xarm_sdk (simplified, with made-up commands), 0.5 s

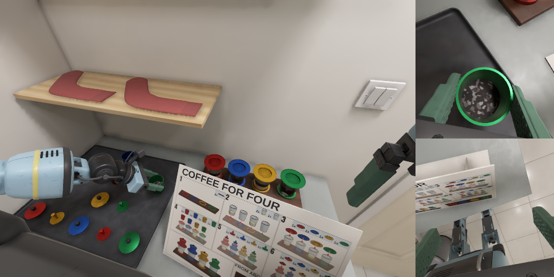R 300 -198 414, 0 0 -100, -14 -99 0, 110. L 468 314 69, 46 -45 -77, -71 -71 -1, 58. Base. Head 15 40. Camera 137 22 618, 74 20 -64, 26 -97 0
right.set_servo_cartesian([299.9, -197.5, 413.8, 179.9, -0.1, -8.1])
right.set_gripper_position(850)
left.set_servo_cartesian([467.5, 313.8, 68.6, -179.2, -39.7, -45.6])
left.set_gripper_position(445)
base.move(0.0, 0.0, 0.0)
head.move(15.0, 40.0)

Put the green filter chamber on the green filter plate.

right.set_servo_cartesian([299.6, -197.6, 413.8, 179.9, -0.1, -8.1])
left.set_servo_cartesian([422.9, 287.1, 171.7, -179.6, -39.5, -53.5])
left.set_gripper_position(368)
base.move(-0.1, 0.0, 0.0)
head.move(14.8, 40.0)
